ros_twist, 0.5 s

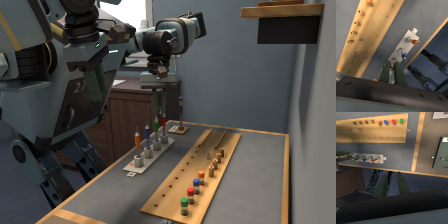R 357 -278 283, 0 25 -97, 24 -94 -24, 26. L 384 -17 169, 1 0 -100, -94 -34 -1, 13. Base. Camera 742 -757 414, -39 87 -30, 92 40 -2

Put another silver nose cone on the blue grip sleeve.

right_twist: {linear: {x: 0.000, y: 0.000, z: 0.000}, angular: {x: 0.00, y: 0.00, z: 0.00}}
right_gripper: {position: 0.026}
left_twist: {linear: {x: -0.075, y: -0.034, z: -0.040}, angular: {x: 0.00, y: 0.00, z: 0.01}}
left_gripper: {position: 0.000}
cmd_vel: {linear: {x: 0.000, y: 0.000}, angular: {z: 0.000}}
